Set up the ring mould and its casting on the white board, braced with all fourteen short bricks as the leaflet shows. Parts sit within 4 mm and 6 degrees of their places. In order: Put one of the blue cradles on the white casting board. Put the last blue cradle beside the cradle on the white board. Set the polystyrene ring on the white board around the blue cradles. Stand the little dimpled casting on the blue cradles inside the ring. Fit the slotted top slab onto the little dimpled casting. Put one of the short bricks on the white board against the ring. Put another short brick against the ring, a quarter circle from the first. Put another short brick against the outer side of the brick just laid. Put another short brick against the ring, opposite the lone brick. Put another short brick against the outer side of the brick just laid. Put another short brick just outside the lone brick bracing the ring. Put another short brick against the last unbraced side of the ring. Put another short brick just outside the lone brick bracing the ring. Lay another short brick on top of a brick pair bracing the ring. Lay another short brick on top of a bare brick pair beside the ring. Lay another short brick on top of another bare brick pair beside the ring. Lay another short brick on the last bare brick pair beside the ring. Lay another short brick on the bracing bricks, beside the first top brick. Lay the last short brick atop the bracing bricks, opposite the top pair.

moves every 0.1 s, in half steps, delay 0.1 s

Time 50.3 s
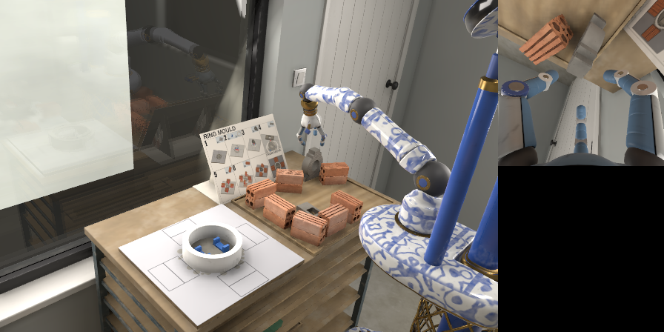C528 R584699704524594524431500572077t500453647i540523647m460523647e610633619

hold
hold
hold
hold
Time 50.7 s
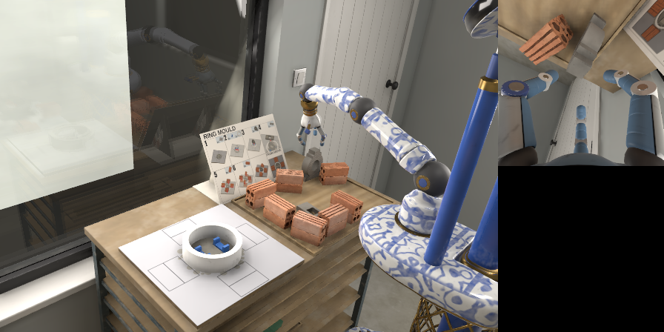C528 R584699704524594524431500572077t500453647i540523647m460523647e610633619

R501508496
R502516491
R503514493
hold
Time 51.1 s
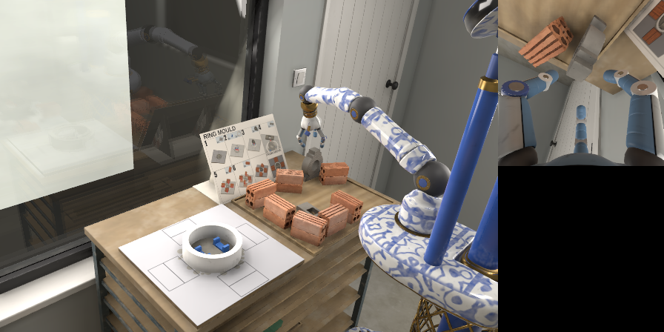C528 R585702703525594524431500572077t500453647i540523647m460523647e610632618

hold
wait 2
R502522502
R502546502
R502564502
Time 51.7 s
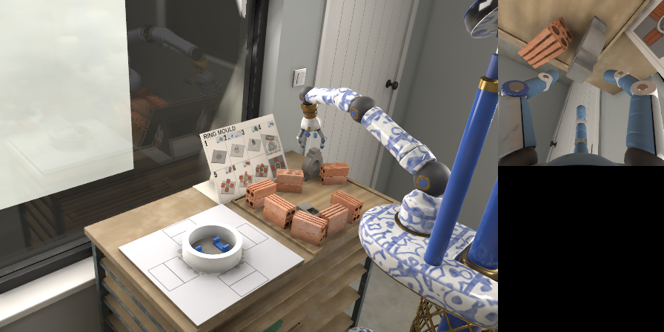C528 R585703703524594524431500572077t500453647i540523647m460523647e610632618

R500568500
R500558500
R500540500
R500520500
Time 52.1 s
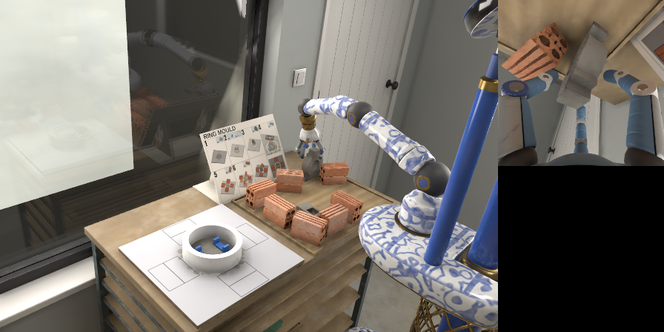C528 R585717703525594524431500572077t500453647i540523647m460523647e608637620

hold
hold
hold
Rt500506500i495497500m505497500
Rt500511500i490494500m510494500
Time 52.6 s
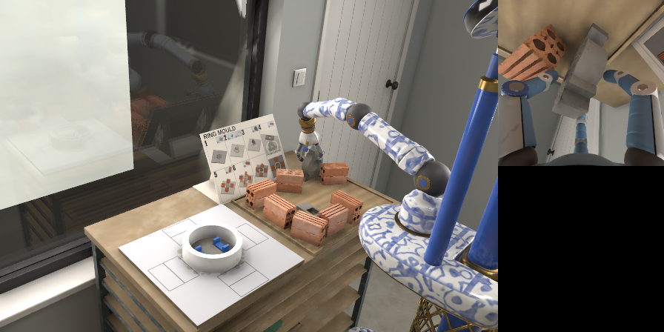C528 R585719703525594524431500572077t500453647i540523647m460523647e608638620

Rt500512500i490494500m510494500
Rt500513500i489494500m510494500
Rt500513500i489494500m511494500
Rt500500499i490494500m511494500
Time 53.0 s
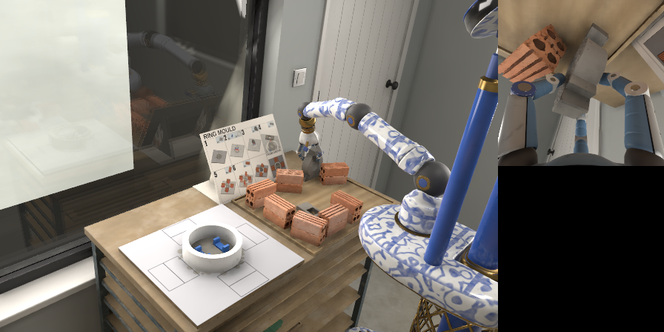C528 R585719703525594524431500572054t500465647i530518647m470518647e608638620

Rt500508496i492494496m509494496
Rt500521491i480487489m519487489
Rt500533485i472481480m527482481
Rt500533484m523481483
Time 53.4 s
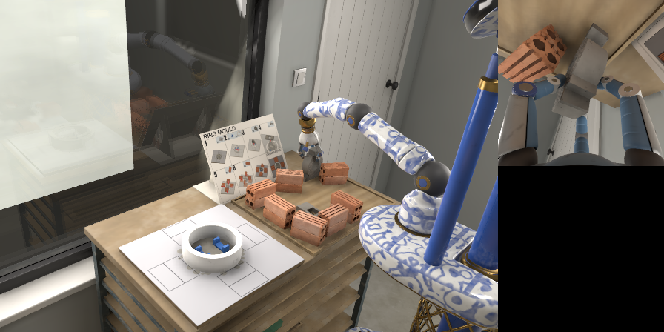C528 R585719703525594524431500572038t500467646i520514645m480514645e608638620

Rt500536483i483480486m517480487
Rt500534485i491479491m511479490
Rm510478490
Rt500533484i492478491m509477490
hold
R500490500t500534483i493477490m508477489
R500474500i494477491m507477490
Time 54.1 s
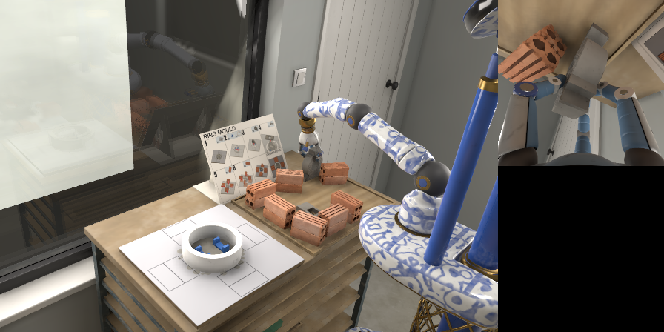C528 R585719703525594524431500572027t500468647i509513641m490513642e608639620

R500460500i495476491m506476490
R502452498t500535483i496476491m505476491
R502462498m504476491
R500472498i497476491m503475491
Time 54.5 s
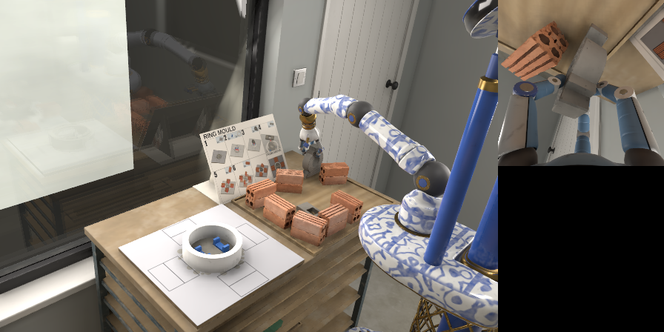C528 R585714703524594524431500572027t500467647i510512642m490513642e609636620

hold
Rt500536482i499475492m501475491
hold
R500476498
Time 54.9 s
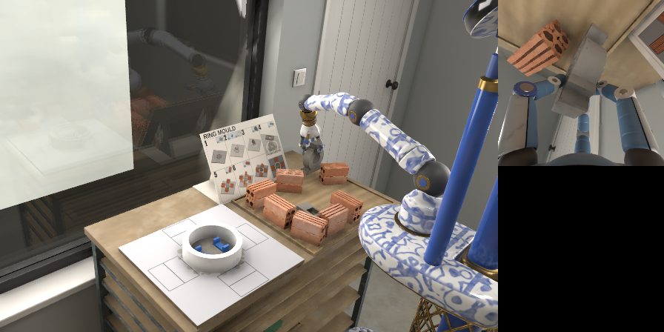C528 R585711703524594524431500572027t500467647i510512642m490512642e609634619

R500444498
R499414494m500475492
R493398487500498500500
R479410466500490500500
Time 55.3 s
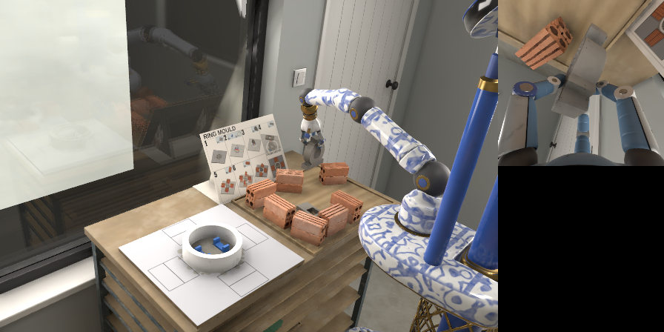C528 R585702703524594524431499572027t500466647i511512642m490512642e610631618

R461442438500478498500
R452472424498468498500
R454488424498464498500
R460494431500462500500
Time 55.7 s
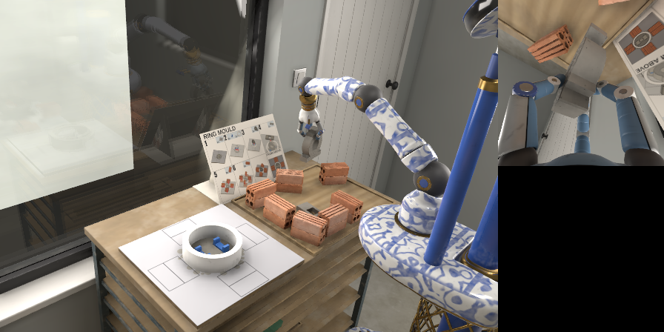C528 R578690692521594527421499561027t500466647i510511642m489512642e609616609

R460494431500462500500
R458494431498462500500
R458494431498462498500
R460494433498462498500
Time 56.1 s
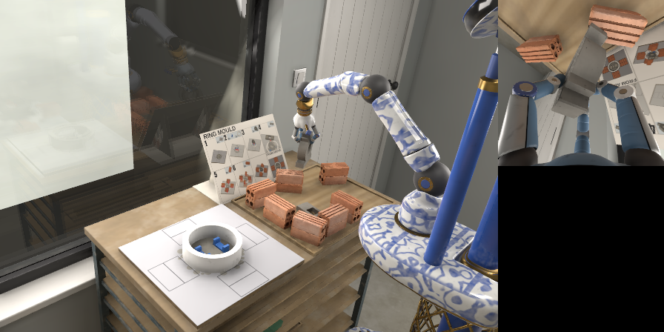C528 R569690678512594532407499537027t500466647i511511642m489512642e610605598

R460494433500462500500t500537481i500476493m500476493
R460494433500462500500
R462494432500462500500
R462494432498462500500
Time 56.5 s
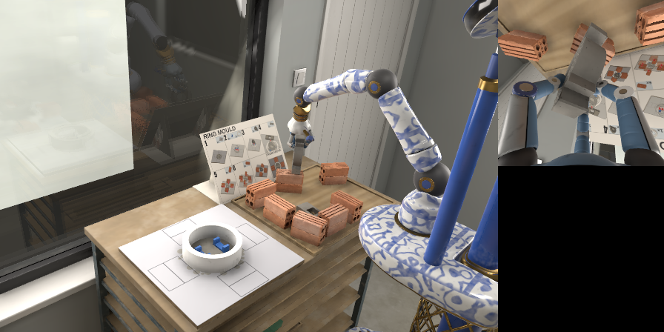C528 R561690666504594534401499514027t500466647i511511642m489512642e612599591

R462494434498462498500
R462494434500462498500
R462496432500462500500
R462494432500462500500
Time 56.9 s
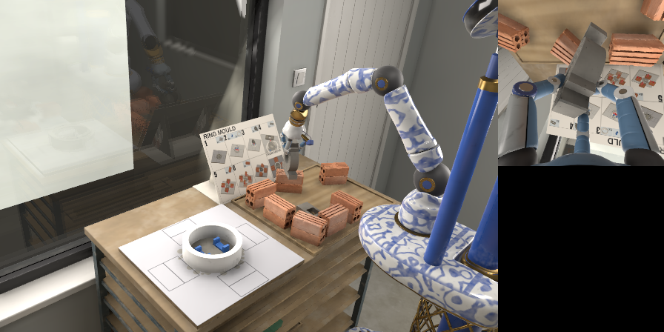C528 R552690650494594534402500482027t500466647i511511642m489512642e614595586

R462494434500462500500
R463496436500462500500
R465496436498460500500
R465494436498460498500
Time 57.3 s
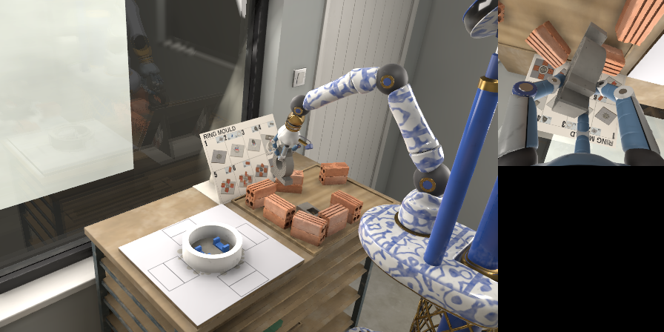C528 R543690636484594531410500455028t500466647i511511643m489512642e616592582

R463494436500462500500
R462496434500462500500
R464494434500462500500
R465494438500462500500
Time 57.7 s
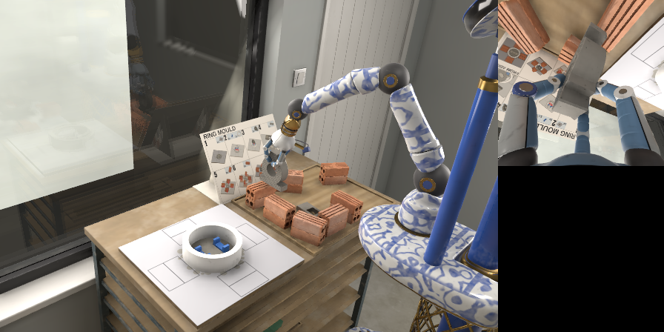C528 R535690623476594525427500432028t500466647i511511643m489512643e616591580

R465494438500462500500
R465496438500462500500
R465494438500462500500
R463494438500462500500
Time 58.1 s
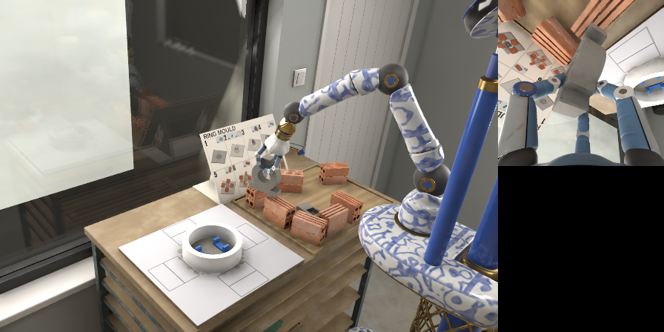C528 R528690611471594519446500416028t500466647i511511643m489512643e615592580

R463496438500462500500
R465496438500462500500
R465494440500462502500
R465494440500462502500
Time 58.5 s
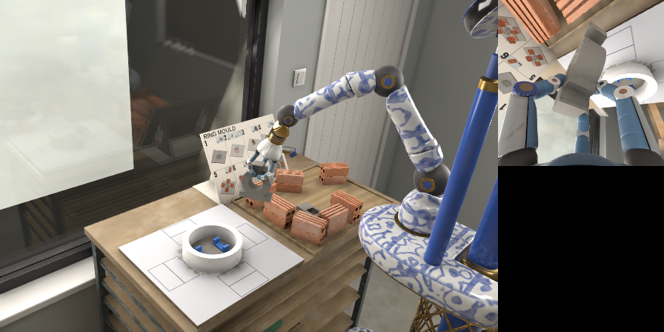C528 R519690596467594509474500403028t500466647i511511643m489512643e612594581

R463494440500460500500
R463496440500460500500
R463496440500462502500
R463494440500462502500
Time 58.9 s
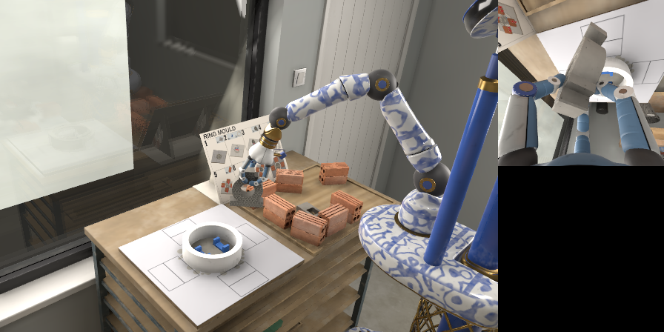C528 R511690583466594499503500400028t500466647i511511643m489512643e607598583

R463494440500462500500
R464494442500462500500
R464496442500462502500
R462494442500462502500
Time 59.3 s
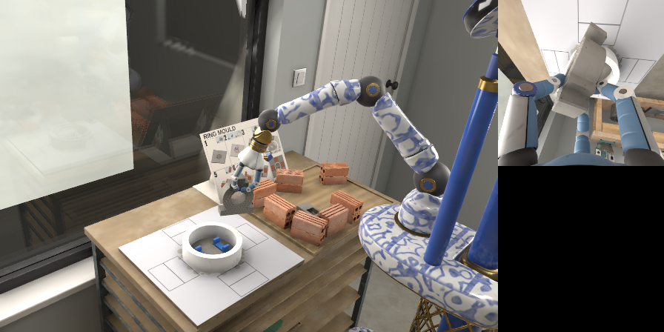C528 R503690570468594490530500405028t500466647i511511643m489512643e601605584

R461496440500462502500
R461496438500462502500
R458498435500462500500
R459518439500468500500
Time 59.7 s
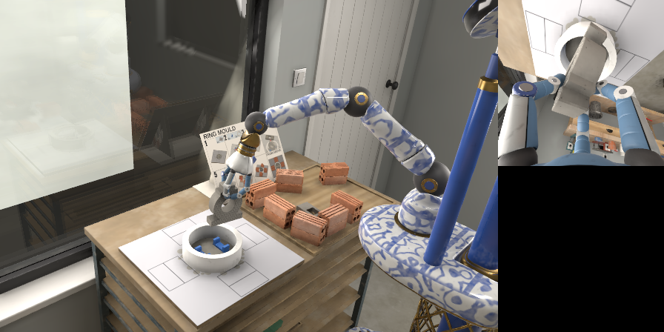C528 R496690559471594482553500415028t500466647i511511643m489512643e592614582

R468552451500480502500
R480566469498490502500
R491556487498496502500
R500536498
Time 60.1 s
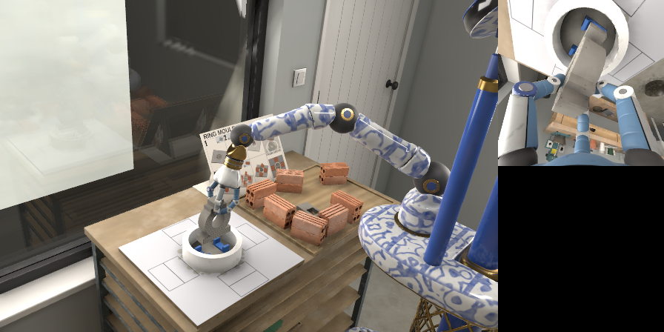C528 R488700546476594476569499428028t500466647i511511643m489512643e582626577

hold
R505498503
R502494502
hold
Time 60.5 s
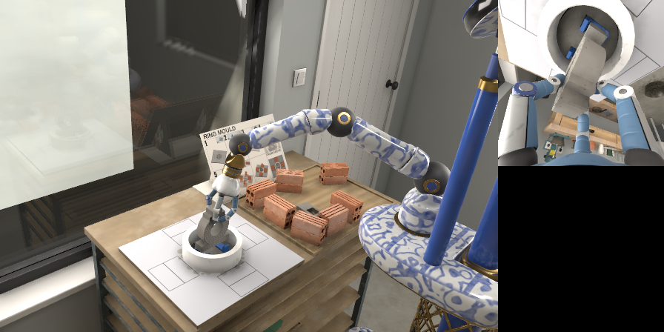C528 R488705546476594476570499428028t500466647i511511643m489512643e581628578

R500494500502500502500
hold
hold
hold
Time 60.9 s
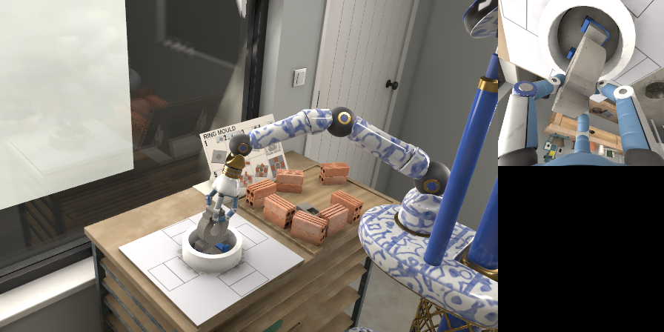C528 R488705546475594476570500428028t500466647i511511643m489512643e581628577

R502494502
hold
R505492503
hold
hold
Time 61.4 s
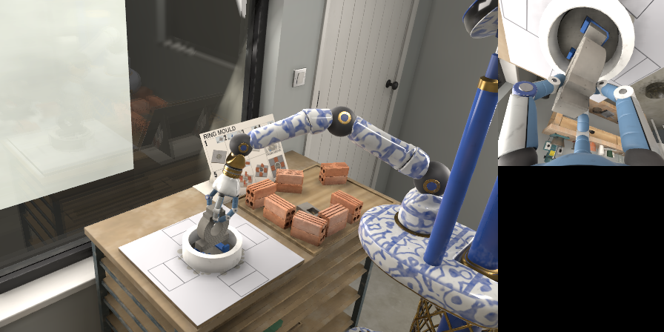C528 R488705546475594477569500428028t500466647i511511643m489512643e582628578

hold
R500508500500502500500
R500518502500506498500
R500520502
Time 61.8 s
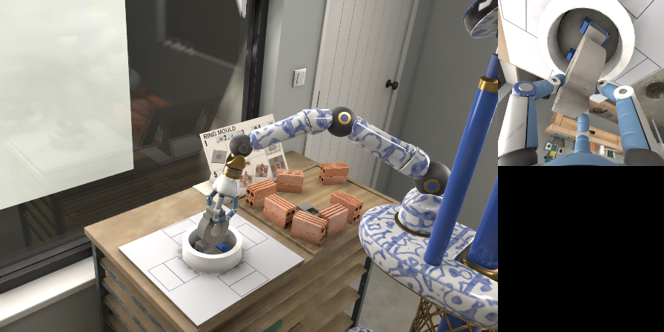C528 R488707546475594477569500427028t500466647i511511643m489512643e581628578

R500512502500502498500
R500508502
R502508502
R502510500500500502500
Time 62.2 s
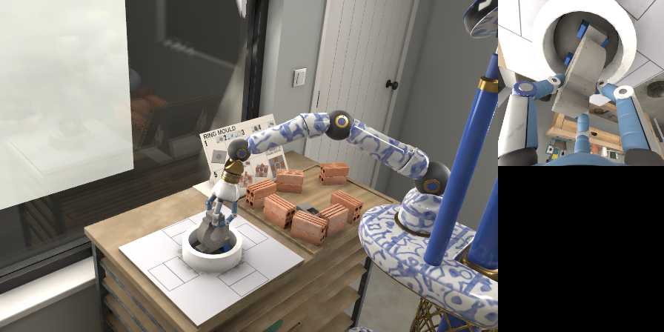C528 R488711547477594477567498426028t500466647i511511643m489512643e580631577

R502508500
hold
hold
R502494502
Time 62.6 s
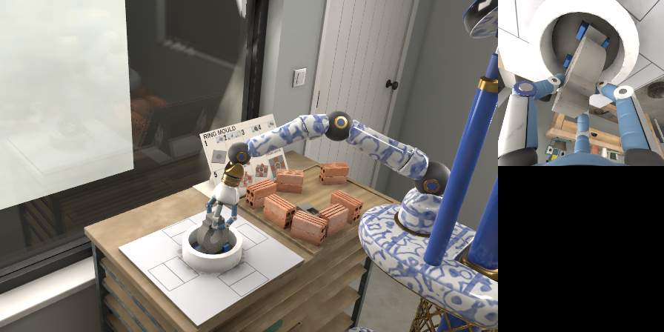C528 R488713547476594477567499426028t500466647i511511643m489512643e580632578

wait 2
Rt500518493i503492498m496491498
Rt500479500i508504499m492504499
Rt500479499i508504498m492504498
Rt500477499i507505498m493505498
R500506500t500492499i507506498m493505497
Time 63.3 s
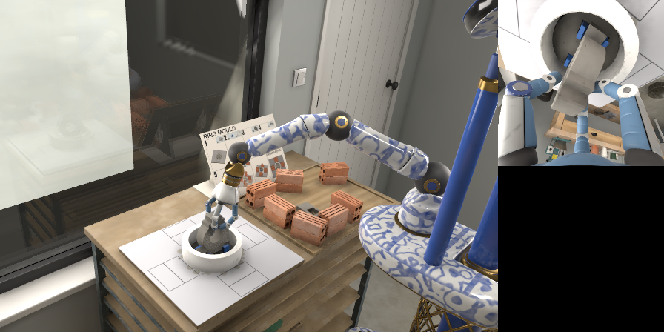C528 R488713547476594477567499426043t500453647i516513641m484514641e580631578

Rt500504500i514507502m486507502
Rt500509501i518507505m482507505
Ri515504504m485504504
Rt500504500i510503503m490502503
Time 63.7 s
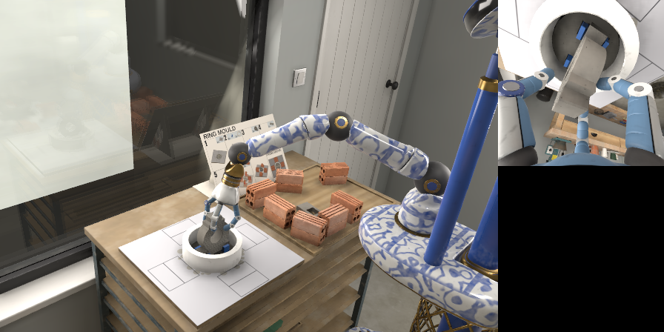C528 R488713547476594477567499426062t500447646i526520641m474520641e580632578

Rt500502500i506502502m494501502
Ri504501502m496501502
hold
Rm499500501
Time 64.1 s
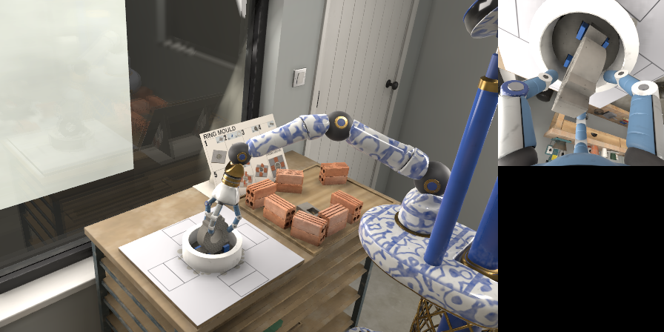C528 R488714547476594477567499426078t500453647i541524647m459523647e580632578

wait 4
R500480500t500494500i505503500m495503500
R500458500t500493500i506503500m494503500
R502428502i505503500m495503500
R508414509500504500500
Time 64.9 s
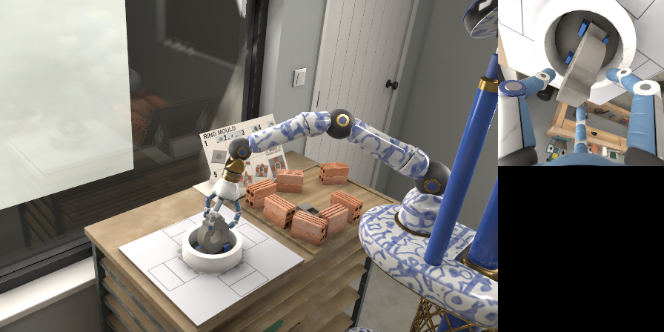C528 R488708546476594477567499426088t500448647i545526647m455526647e581630577

R534430528504522499500
R560462547508542498500
R572488553510554498500
R571504551510558498500
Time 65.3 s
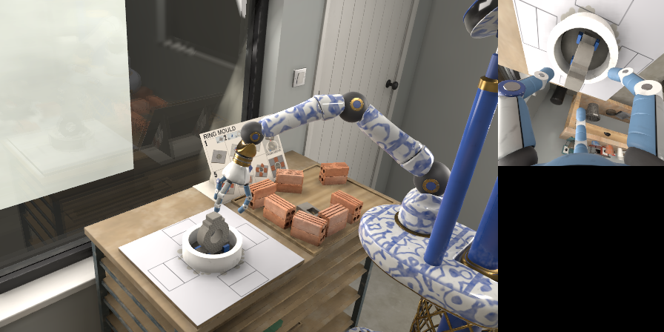C528 R496696554471595486551502414091t500446647i546527647m454527647e589616579

R569512547511560496500
R566514546511562494500
R564512544511562494500
R564512544513562491500
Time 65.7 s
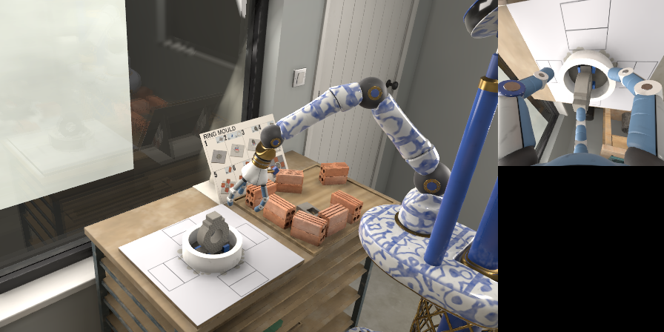C528 R510698564472596505509508401091t500446647i546527647m454527647e599602573

R564512542512562489500
R564514542510562490500
R561514541508562488500
R561512541508562488500
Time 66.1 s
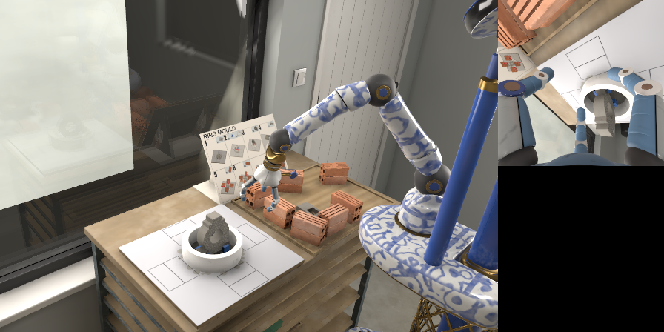C528 R524701574484596522465516408091t500446647i546527647m454527647e602597565

R559514541507562486500
R559514541505562487500
R557514540503562485500
R557514542501562485500
